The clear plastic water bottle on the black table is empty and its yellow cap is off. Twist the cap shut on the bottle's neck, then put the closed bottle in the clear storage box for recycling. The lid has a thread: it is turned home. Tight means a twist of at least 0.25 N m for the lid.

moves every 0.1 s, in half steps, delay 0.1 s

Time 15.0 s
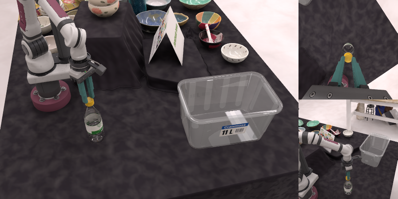C544 R442689445501600499443500418022

R500492500
R500492500500500500520
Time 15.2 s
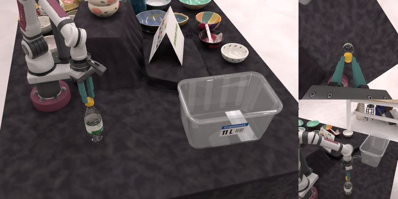C544 R442688445501600499443500418022

hold
hold
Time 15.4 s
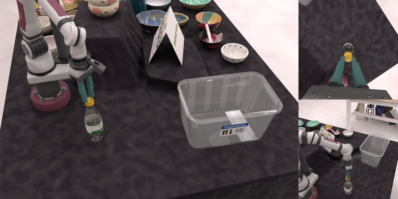C544 R442688445501600499443500418022

hold
R500500500500500497505
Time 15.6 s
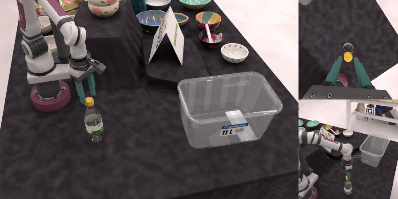C544 R442688445501600499443500418041

R502502501499492489500
R503506500496482479500
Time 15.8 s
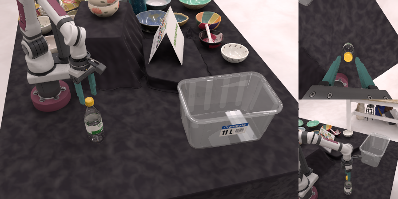C544 R442688445503600499444501417046

R503508500494478472500
R503506500493478471500
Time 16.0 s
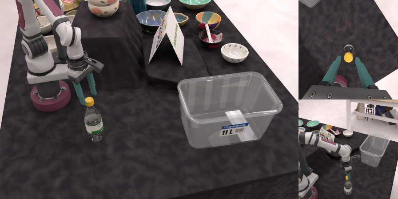C544 R442689445512599498451504413046

R501506498491478472500
R503506500491478472500
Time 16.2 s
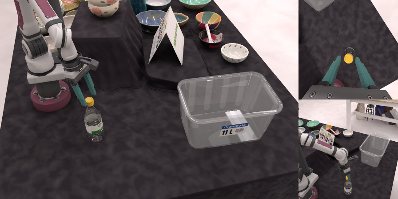C544 R442689445520598497457507410046

R503508500490480474500
R503508500490480474500
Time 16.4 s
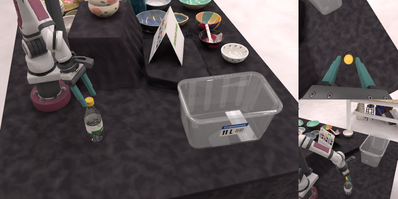C544 R443690445533594496467508406046

R503506500489480473500
R500506500486480473500
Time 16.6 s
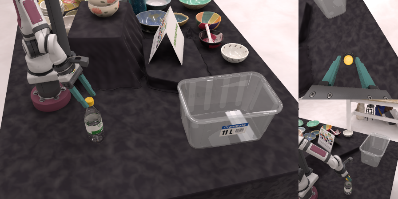C544 R443691445543590495475507403046

R500506500485482475500
R503504500488484477500
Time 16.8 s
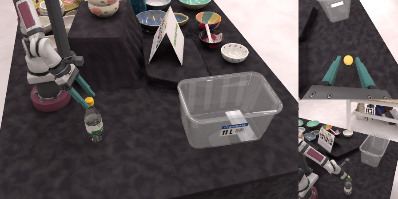C544 R443692445552585494483504402046

R503502500491490485500
R501500498
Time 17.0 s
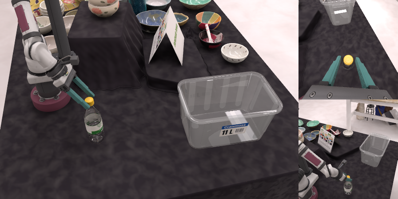C544 R443692445558581494487502401046

hold
R500500500500500500482
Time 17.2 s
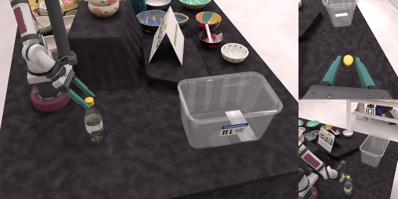C544 R443692444560580493489500401046

hold
hold
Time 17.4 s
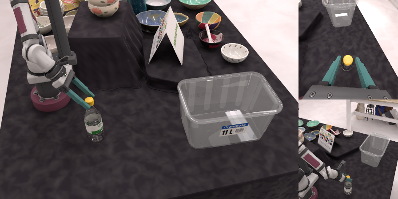C544 R443692444560580493488500401046

hold
R500500500499500502496
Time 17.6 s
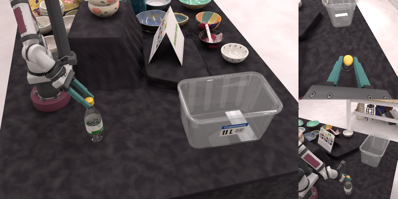C544 R443692444560580493488500401031

hold
hold
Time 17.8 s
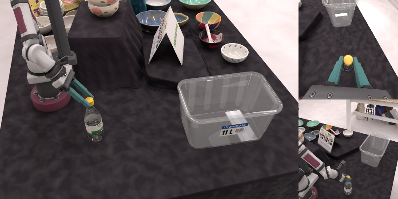C544 R443692444560580493489499401031

R500480500
R502456501
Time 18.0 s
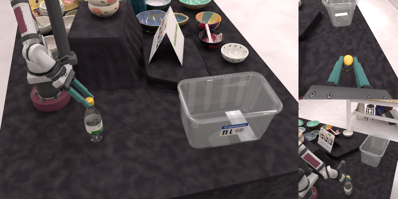C544 R443692444560580493489499401031

R506430502501498498500
R512410502
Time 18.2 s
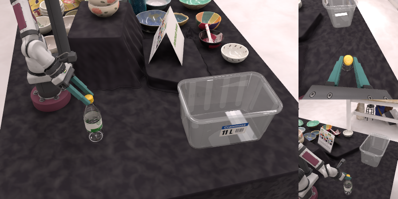C544 R443688444559580492488499401031

R522400502501496498500
R532398505501494496500
